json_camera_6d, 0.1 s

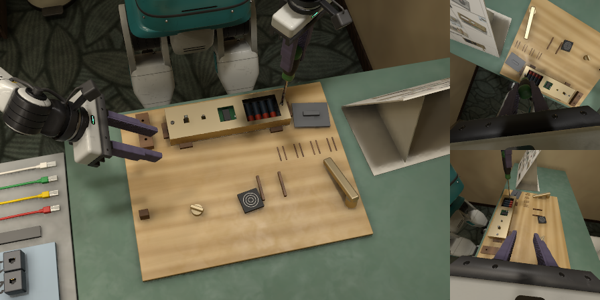R -143 -12 1037, 67 19 71, 21 88 -43, 46. L 139 -186 1086, -2 46 89, -68 64 -35, 29. Base. Camera 1904, 3 -45 -89
{"right": {"position": [-0.143, -0.012, 1.037], "rotation": [0.710, -0.440, -0.550, 0.209, 0.877, -0.432], "gripper": 0.046}, "left": {"position": [0.139, -0.186, 1.086], "rotation": [0.733, 0.610, -0.301, -0.680, 0.645, -0.350], "gripper": 0.029}, "base": [0.000, 0.000, 0.000]}

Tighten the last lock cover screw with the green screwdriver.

{"right": {"position": [-0.143, -0.012, 1.037], "rotation": [0.710, -0.440, -0.550, 0.208, 0.877, -0.433], "gripper": 0.046}, "left": {"position": [0.138, -0.184, 1.091], "rotation": [0.733, 0.610, -0.301, -0.680, 0.644, -0.350], "gripper": 0.019}, "base": [0.000, 0.000, 0.000]}
